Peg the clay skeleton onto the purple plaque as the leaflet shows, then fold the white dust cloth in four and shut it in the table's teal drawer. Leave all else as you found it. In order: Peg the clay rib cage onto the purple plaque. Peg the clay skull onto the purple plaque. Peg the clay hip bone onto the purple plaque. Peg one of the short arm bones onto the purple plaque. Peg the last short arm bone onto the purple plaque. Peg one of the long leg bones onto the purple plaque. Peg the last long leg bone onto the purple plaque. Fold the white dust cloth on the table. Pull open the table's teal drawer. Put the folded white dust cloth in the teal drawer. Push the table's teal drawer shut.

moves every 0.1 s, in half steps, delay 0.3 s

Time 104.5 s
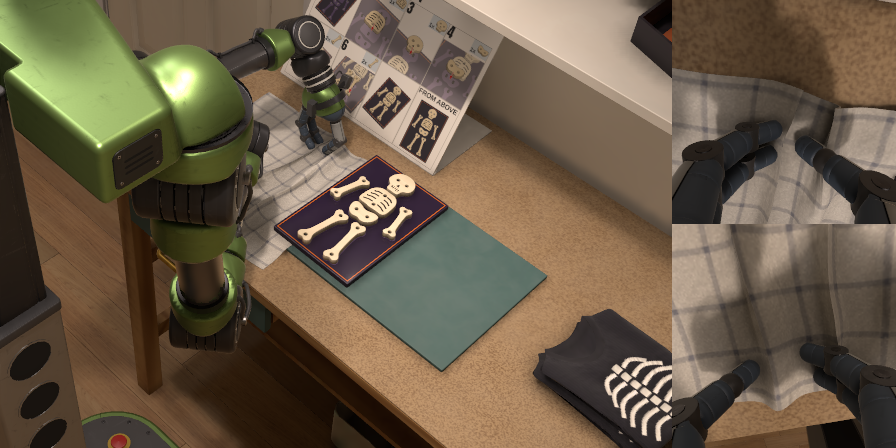C547 R474855590501600501565500424037t500471646i512520647m488531647e479810491 L519856636500600502577502436012t500518645i512490647m488488647e443788589

Ri500495500m500500501 Lt500481492i500515492m500515493
Rt500507498i500495498m500496499 Lt500472485i500523487m500521488
Rt500519494i500487495m500487497 Li500521489m500518491
R502506498t500529489i500480491m500479494 Lt500479489m500517491
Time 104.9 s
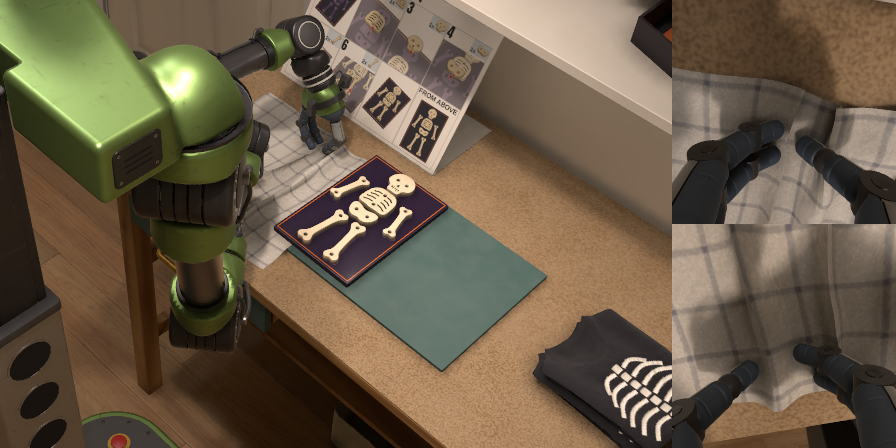C547 R474856590501600500565500424036t500471646i512516647m488531646e479810491 L519856636499600502577502436006t500516644i512492647m488493646e442788589

Rt500527489i500481491m500476494
Rt500518492i500485493m500479494 Lt500482490m500516492
Rt500513495i500485495m500488497 L499504496
R500502498t500513495i500484494m500493499
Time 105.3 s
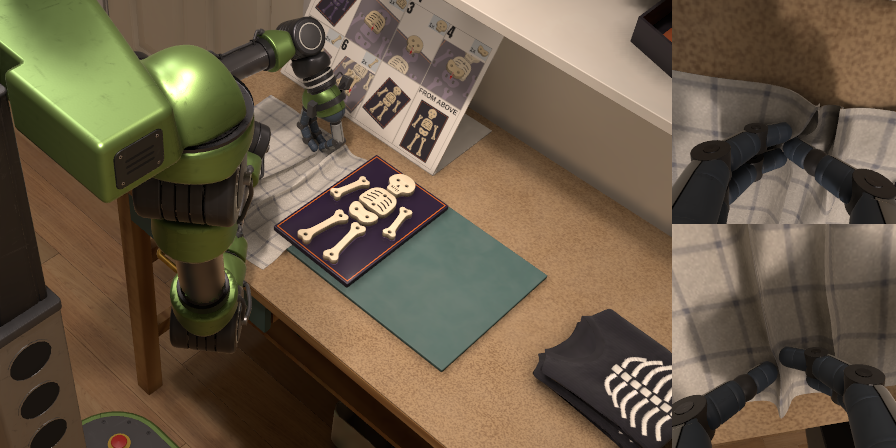C547 R474856590501600500565499424004t500490639i512503642m488520643e479810491 L519856636499600502577502436000t500508641i512498644m488496644e443788589

Rt500514494i500482493m500494499
Rt500515492i500481492m500493498
Rt500516492
Ri500480491m500493497
Rt500517491m500493497
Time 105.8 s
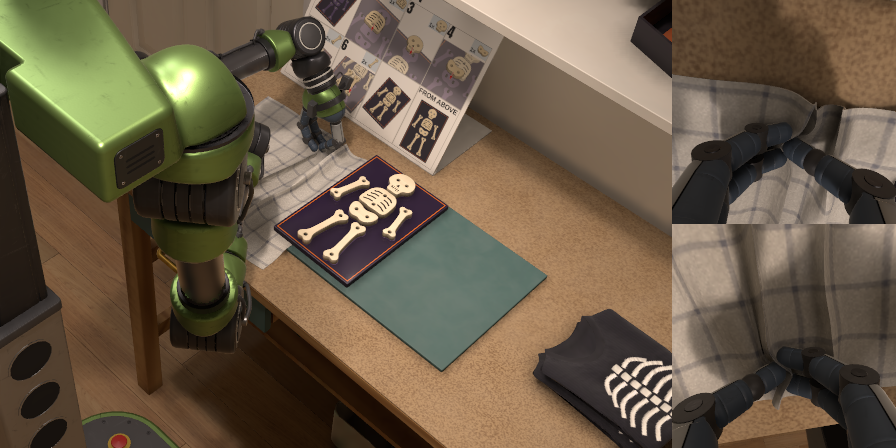C547 R474856590501600500565500424000t500493640i512503644m488506641e479810491 L519856636499600502577502436000t500508641i512498644m488496644e443788589

Rm500492497
R501502496t500518491i500480490 L501500496498500498500
R503496493 L503494493
R506486491500500502500 L504484491497500496500
R510474486503500504500i500479490m500491496 L508472488495500497500
R511462484t500519490i500478489 L510460488495500495500
R511456484503500504500 L510454486493500495500
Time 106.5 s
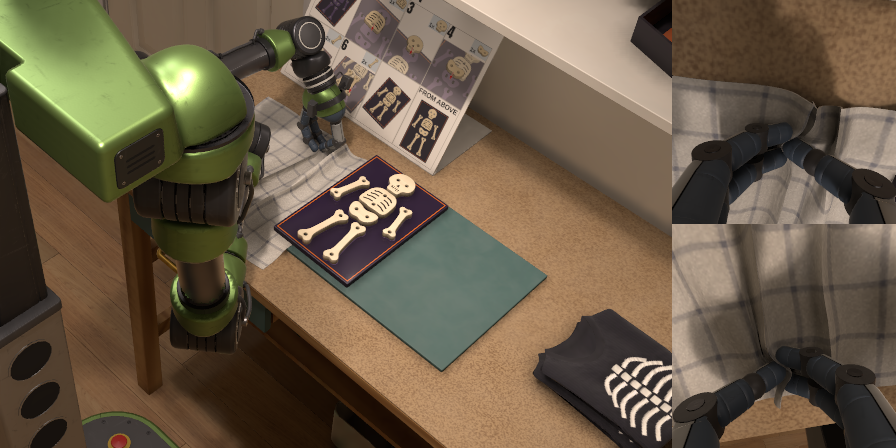C547 R474856590501600500565500424000t500493641i512502645m488506642e479810491 L520856636500600501577501436000t500508641i512498644m488496644e443788589

R510460486t500520489i500478488m500490495 L508460488495500495500
R508470488 L506470491495500497500
R507480493500500502500 L505480495
R503490495 L501488496498500498500
